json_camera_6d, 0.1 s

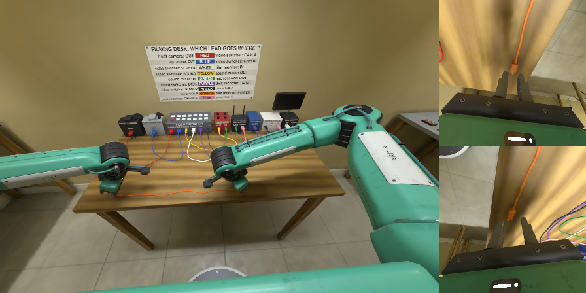R 88 153 594, 37 52 77, -51 -58 63, 34. L -406 172 572, -42 68 60, 7 68 -73, 19. Base. Head -4 43. Camera 561, 0 -73 -68
{"right": {"position": [0.088, 0.153, 0.594], "rotation": [-0.779, 0.625, -0.049, -0.508, -0.584, 0.633], "gripper": 0.034}, "left": {"position": [-0.406, 0.172, 0.572], "rotation": [0.905, 0.263, 0.334, 0.069, 0.685, -0.726], "gripper": 0.019}, "base": [0.000, 0.000, 0.000], "head": [-0.070, 0.751]}

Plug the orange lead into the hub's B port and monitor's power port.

{"right": {"position": [0.089, 0.168, 0.606], "rotation": [-0.770, 0.635, -0.060, -0.526, -0.578, 0.624], "gripper": 0.034}, "left": {"position": [-0.405, 0.186, 0.585], "rotation": [0.902, 0.268, 0.339, 0.069, 0.684, -0.726], "gripper": 0.019}, "base": [0.000, 0.000, 0.000], "head": [-0.071, 0.751]}
